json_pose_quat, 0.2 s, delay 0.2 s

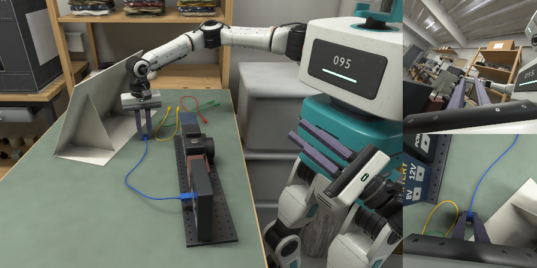R 529 -443 13, 0 -1 -100, 99 -15 0, 19. L 307 62 243, 37 -84 39, -82 -10 56, 26. Base. Camera 732 457 549, -37 -78 -51, -90 43 1
{"right": {"position": [0.529, -0.443, 0.013], "rotation": [0.003, 0.759, 0.651, -0.002], "gripper": 0.019}, "left": {"position": [0.307, 0.062, 0.243], "rotation": [0.656, 0.536, -0.136, 0.515], "gripper": 0.026}, "base": [0.000, 0.000, 0.000]}

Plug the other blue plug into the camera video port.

{"right": {"position": [0.526, -0.427, 0.059], "rotation": [0.000, 0.804, 0.595, -0.002], "gripper": 0.000}}
